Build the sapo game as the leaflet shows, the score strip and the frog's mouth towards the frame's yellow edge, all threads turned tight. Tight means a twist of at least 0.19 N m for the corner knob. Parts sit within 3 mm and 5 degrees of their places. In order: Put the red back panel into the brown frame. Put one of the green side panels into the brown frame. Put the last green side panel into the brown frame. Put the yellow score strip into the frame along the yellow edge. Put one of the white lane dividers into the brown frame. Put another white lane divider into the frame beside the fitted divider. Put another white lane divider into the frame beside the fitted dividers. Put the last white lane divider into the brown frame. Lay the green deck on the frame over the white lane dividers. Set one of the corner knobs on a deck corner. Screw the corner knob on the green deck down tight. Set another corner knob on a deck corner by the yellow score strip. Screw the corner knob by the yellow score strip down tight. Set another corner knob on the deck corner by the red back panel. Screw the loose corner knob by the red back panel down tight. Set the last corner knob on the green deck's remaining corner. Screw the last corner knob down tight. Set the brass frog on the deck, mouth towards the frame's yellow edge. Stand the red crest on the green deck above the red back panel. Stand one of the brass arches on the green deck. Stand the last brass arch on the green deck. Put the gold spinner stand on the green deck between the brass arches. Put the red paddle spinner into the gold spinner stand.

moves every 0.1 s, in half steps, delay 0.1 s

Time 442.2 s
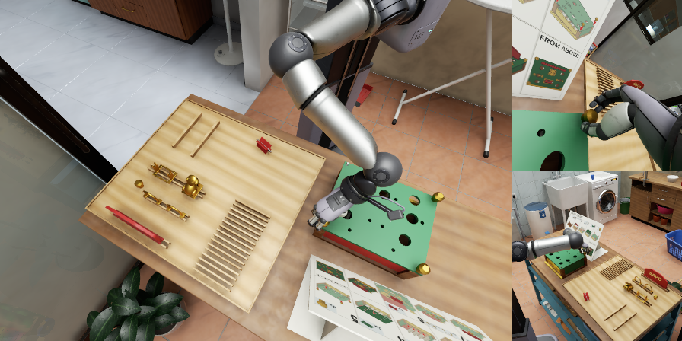C561 R537655301500600500408500460028t513519604i520560606m505559605r492534555e514585366

R500498500500508500500t500505500i500494500m500495500
R502498501500516500500i500494500
R501498503500526500500t500499500i500494500m500495500
R499498502500546500500i500494500m500499500
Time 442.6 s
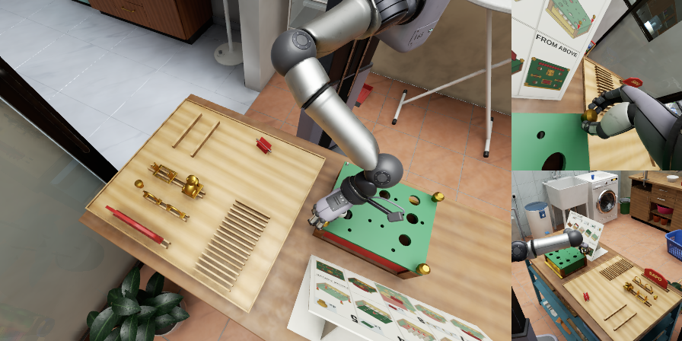C561 R537655301500600500406500465021t512521605i520554606m505556605r492534555e515583365

R499498502500568500500t501505499i499498499m500498499
R503498503502596501500t501511497i499498498m500497498r500500498
R506498502502616501500t502510498i499499499m500498499
R506500502502630501500t502510498r500500497
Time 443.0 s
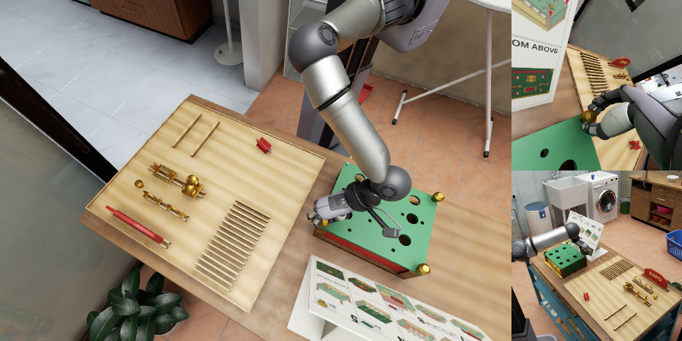C561 R537655301501600500400501502020t511521604i520553605m505553604r492534554e523576358

R504500501500638500500t503510498i499497499m500498499
R504498501500640500500t503511498i499495499m500497499r500500498
R504498501500642500500t503512498m500496499r500500498
R506498502502640501500t503512497r500500498
